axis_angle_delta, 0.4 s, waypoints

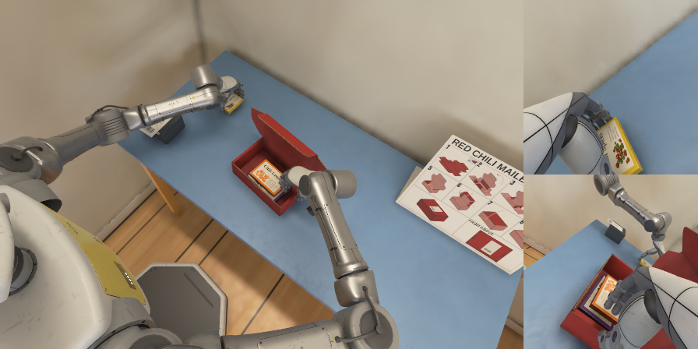R 621 -113 917, 0 0 -100, 0 100 0, 32, tips 15 26 134, 24 75 135, 6 75 135, -12 75 132. L 773 344 845, 0 0 -100, -100 -8 0, 85, tips 10 0 134, 25 -101 136, 6 -101 135, -12 -101 131. Base. Camera 246 -297 1828, 34 29 -89, 70 -71 3

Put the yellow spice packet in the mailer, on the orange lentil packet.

right position: 0.0 0.0 0.0; gripper: 3.3; thumb: 0.0 -0.1 0.1; index: 0.1 0.1 0.0; middle: 0.0 0.0 0.0
left position: -1.5 0.0 6.3; rotation: -0.06 0.94 -0.33 0.2; gripper: 7.0; thumb: -0.2 -1.7 0.0; index: -0.1 0.7 0.1; middle: 0.0 0.7 0.0; ring: 0.0 0.4 0.0
base: 0.0 0.0 0.0
